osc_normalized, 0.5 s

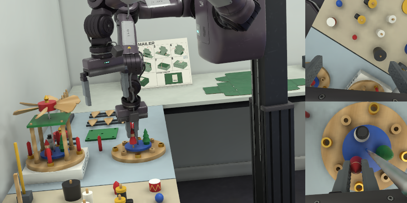R 416 -47 89, 4 -26 -96, -99 -12 -1, 17. L 505 271 320, 0 0 -100, 93 36 0, 110. Base. Camera 557 1578 649, -13 -96 -26, -98 16 -9

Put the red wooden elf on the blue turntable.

[0.002, 0.002, -0.023, 0.000, 0.000, 0.000, 1.00, 0.001, 0.002, -0.001, 0.000, 0.000, 0.000, -1.00, 0.000, 0.000, 0.000]
